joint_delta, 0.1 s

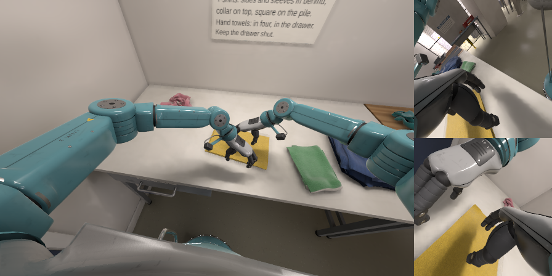R joints 81 25 -95 64 115 -49 -57, 556 -82 901, 0 2 -100, 15 99 2, 70, tips 15 4 124, 21 89 125, 4 89 125. L joints 80 13 -96 79 102 -47 -44, 439 -62 901, 0 -1 -100, 16 99 -1, 70, tips 15 -4 124, 21 -89 125, 4 -89 125. Torso joints 344. Base. Head 10 50. Camera 131 13 1396, 63 11 -77, 18 -98 0

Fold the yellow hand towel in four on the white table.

R500500500500500501500499t500500500i500500500m500500500 L500500500499499501501500t500499500i500500500m500501500 B501499500
